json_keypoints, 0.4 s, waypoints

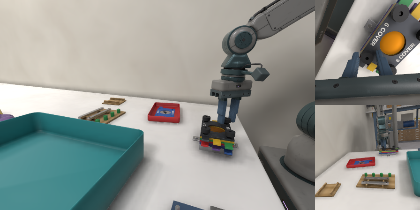R 335 36 64, -1 0 -100, 80 60 -1, 33. Base. Camera 416 521 231, 28 -92 -28, -96 -29 2
{"arm": {"points": [335.9, 36.4, 184.3, 313.8, 20.3, 64.5, 355.9, 52.2, 64.1]}, "base": [0.0, 0.0, 0.000]}

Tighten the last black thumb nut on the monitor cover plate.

{"arm": {"points": [335.4, 36.8, 184.2, 328.3, 19.0, 64.3, 340.9, 53.8, 64.1]}}
